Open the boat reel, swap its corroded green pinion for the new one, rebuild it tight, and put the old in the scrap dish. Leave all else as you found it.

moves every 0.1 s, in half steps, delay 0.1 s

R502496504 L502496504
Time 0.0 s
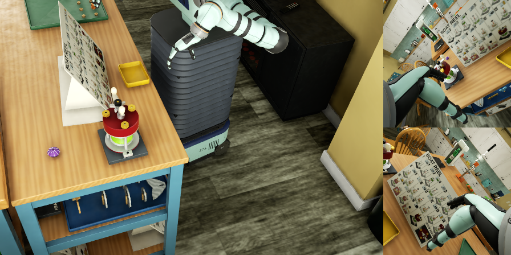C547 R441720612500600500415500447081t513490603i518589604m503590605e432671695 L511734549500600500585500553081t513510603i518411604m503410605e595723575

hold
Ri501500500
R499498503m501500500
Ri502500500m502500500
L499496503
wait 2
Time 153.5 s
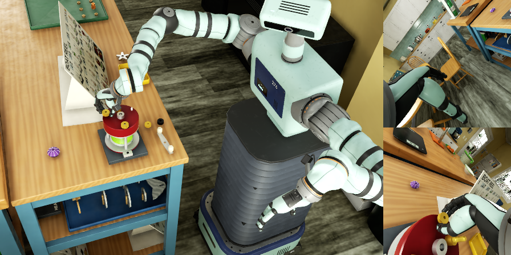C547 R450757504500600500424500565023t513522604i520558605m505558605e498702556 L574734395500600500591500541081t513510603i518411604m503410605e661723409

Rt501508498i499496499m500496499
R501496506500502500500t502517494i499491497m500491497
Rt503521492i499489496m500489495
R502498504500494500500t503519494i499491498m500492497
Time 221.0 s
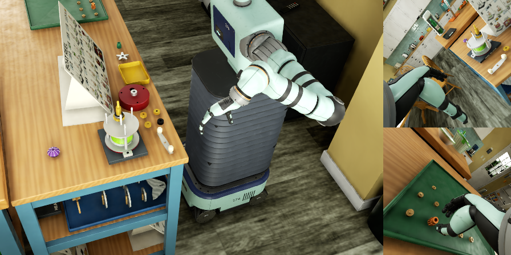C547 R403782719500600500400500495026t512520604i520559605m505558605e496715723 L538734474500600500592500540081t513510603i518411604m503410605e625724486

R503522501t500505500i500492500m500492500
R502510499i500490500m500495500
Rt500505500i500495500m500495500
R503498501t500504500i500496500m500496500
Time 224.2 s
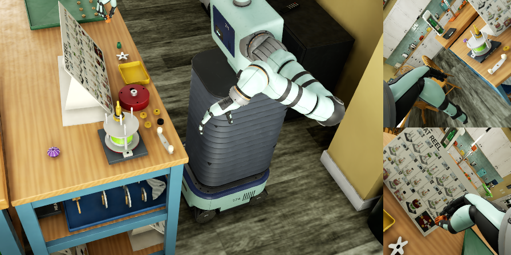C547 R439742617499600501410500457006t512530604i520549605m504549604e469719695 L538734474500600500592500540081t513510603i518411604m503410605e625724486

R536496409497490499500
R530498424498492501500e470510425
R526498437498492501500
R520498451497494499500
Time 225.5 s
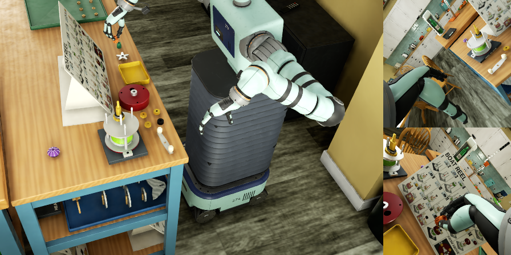C547 R448742590500600500414500449006t512530604i520549605m504549604e460719674 L538734474500600500592500540081t513510603i518411604m503410605e625724486

R500498504t501517494i498489496m501493497
hold
hold
hold
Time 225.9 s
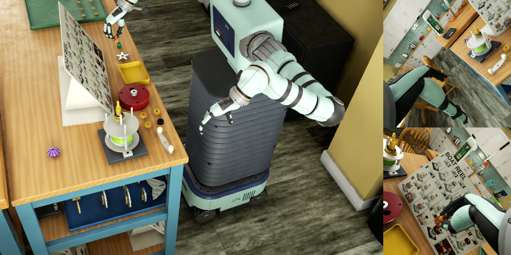C547 R448742590500600500414500449006t510529604i520548605m506549605e460719674 L538734474500600500592500540081t513510603i518411604m503410605e625724486

B500502500
Rt505517494 B500510500
B500521500
Rt505516494i498492497 B500531500
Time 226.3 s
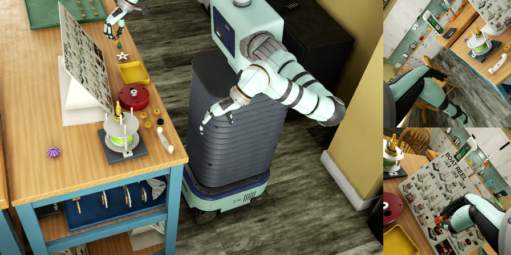C547 R449742588500600500414500449007t510529604i520547605m506549605e462719670 L539733471500600500592500540081t513510603i518411604m503410605e627724482

B500541500
B500549500
Rt505515494 B501556500
B501561500
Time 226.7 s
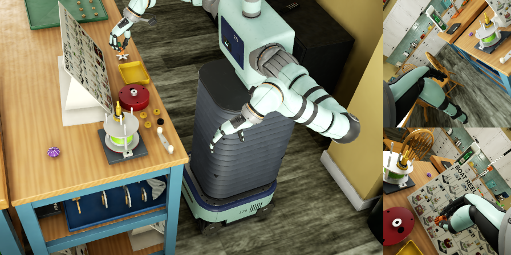C547 R458742567500600500414500449007t511529604i520548605m506549605e470719650 L548734450500600500592500540081t513510603i518411604m503410605e635724462

B500564500
Rt504517494i497490496 B500565500
B501564500
B501561500
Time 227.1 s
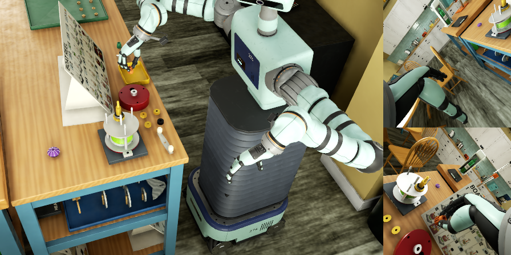C547 R469742540500600500414500449007t512529604i520548605m506549605e481719624 L560734423500600500592500540081t513510603i518411604m503410605e646724436

Rt503518493 B500557501
B500551501
B500544500
B500535500
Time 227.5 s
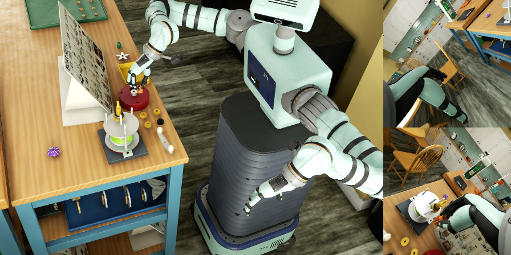C547 R478742518500600501414500449007t512529604i519548605m506549605e490719603 L569735402500600501592500540081t513510603i518411604m503410605e655724415

B500525500
B500514500
hold
hold
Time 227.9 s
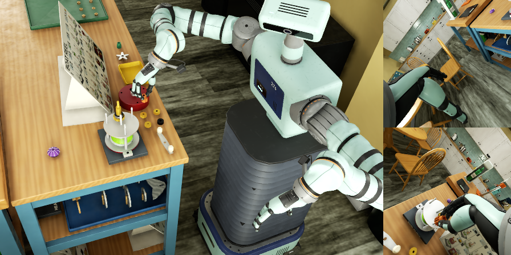C547 R481742511500600501414500449007t512529604i519549605m506549605e493720596 L572734395500600501592500540081t513510603i518411604m503410605e658723408

hold
hold
hold
hold
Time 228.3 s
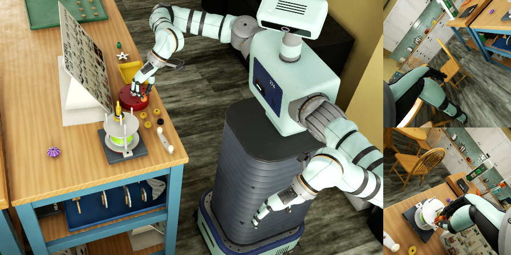C547 R481742513500600500414500449007t512529604i519549605m506549605e493719596 L571734396500600500592500540081t513510603i518411604m503410605e658724408

hold
hold
hold
hold
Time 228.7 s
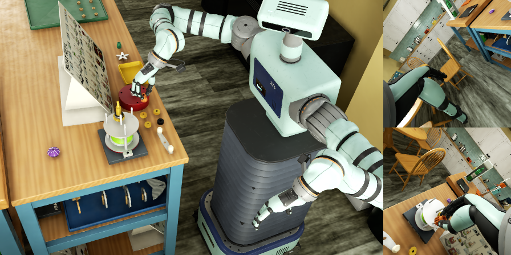C547 R481742512500600500414500449007t512529604i519549605m506549605e493719596 L571734396500600500592500540081t513510603i518411604m503410605e658724408

R475490491
R446484478
R431486471
R426490471
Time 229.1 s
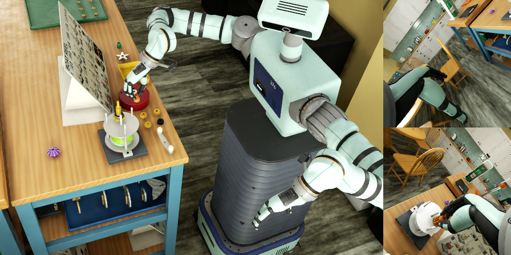C547 R471740508500600501414501449007t512529604i519549605m506549605e492720591 L571734396500600500592500540081t513510603i518411604m503410605e658724408

R445512481498500501500
R470532491
R487536498
R498530501
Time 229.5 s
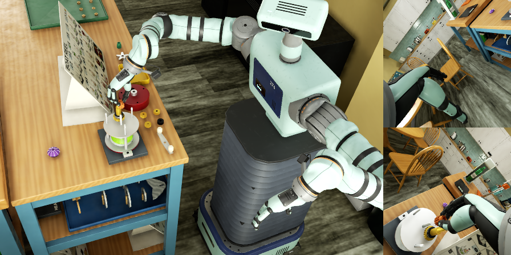C547 R462746504500600500414500449007t512529604i519549605m506549605e492725587 L571734396500600500592500540081t513510603i518411604m503410605e658724408

R502518504
hold
R501498502
R501498502
hold
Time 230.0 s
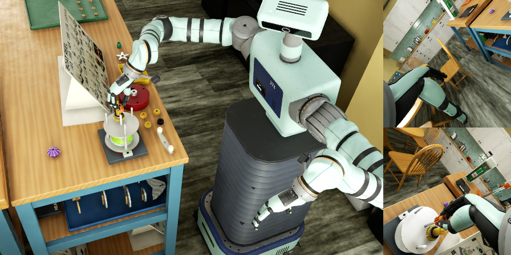C547 R462748504500600500414500449007t512529604i519549605m506549605e492727587 L571734396500600500592500540081t513510603i518411604m503410605e658724408

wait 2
R501508502
R502520499
R502518499
R500510500
